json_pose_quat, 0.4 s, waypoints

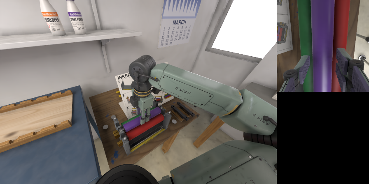R 497 -110 982, 0 -1 -100, -96 -27 0, 44. Base. Head -15 39. Camera 238 -23 1356, 74 -21 -64, -27 -96 0
{"arm": {"position": [0.497, -0.110, 0.982], "rotation": [0.002, 0.798, -0.602, 0.003], "gripper": 0.044}, "base": [0.000, 0.000, 0.000], "head": [-0.270, 0.689]}

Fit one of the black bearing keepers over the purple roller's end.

{"arm": {"position": [0.509, -0.151, 1.023], "rotation": [0.001, 0.851, -0.525, 0.004]}}
